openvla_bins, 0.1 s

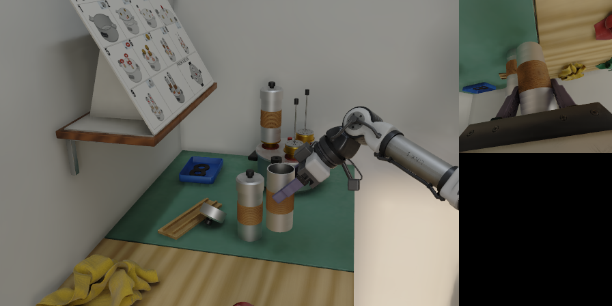R 113 80 1030, -69 60 41, -21 38 -90, 59. Base. Camera 633, -1 -92 -38

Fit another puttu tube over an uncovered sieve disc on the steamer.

129 107 119 128 128 128 115 128 128 128
